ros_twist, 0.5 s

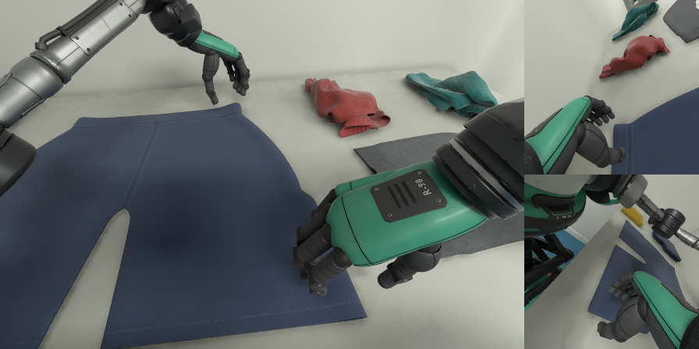R 369 -66 825, 0 0 -100, -12 99 0, 55, tips 15 12 125, 21 81 125, 4 81 125, -12 83 122, -28 84 110. L 764 142 834, -1 1 -100, -66 75 1, 55, tips 15 -12 124, 21 -82 125, 4 -82 125, -12 -82 122, -27 -85 110. Base. Head 6 22. Camera 265 9 1079, 70 9 -70, 9 -99 -4

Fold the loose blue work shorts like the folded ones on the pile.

right_twist: {linear: {x: -0.002, y: 0.002, z: -0.033}, angular: {x: 0.00, y: 0.00, z: 0.00}}
right_gripper: {position: 0.054}
right_thumb: {thumb_x: 0.000, thumb_y: 0.000, thumb_z: 0.000}
right_index: {index_x: 0.000, index_y: 0.000, index_z: 0.000}
right_middle: {middle_x: 0.000, middle_y: 0.000, middle_z: 0.000}
right_ring: {ring_x: 0.000, ring_y: 0.000, ring_z: 0.000}
right_little: {little_x: 0.000, little_y: 0.000, little_z: 0.000}
left_twist: {linear: {x: 0.006, y: -0.002, z: -0.042}, angular: {x: 0.00, y: 0.00, z: -0.02}}
left_gripper: {position: 0.055}
left_thumb: {thumb_x: 0.000, thumb_y: 0.000, thumb_z: 0.000}
left_index: {index_x: 0.000, index_y: 0.000, index_z: 0.000}
left_middle: {middle_x: 0.000, middle_y: 0.000, middle_z: 0.000}
left_ring: {ring_x: 0.000, ring_y: 0.000, ring_z: 0.000}
left_little: {little_x: 0.000, little_y: 0.000, little_z: 0.000}
cmd_vel: {linear: {x: 0.000, y: 0.000}, angular: {z: 0.000}}
head: {pan: 0.00, tilt: 0.00}
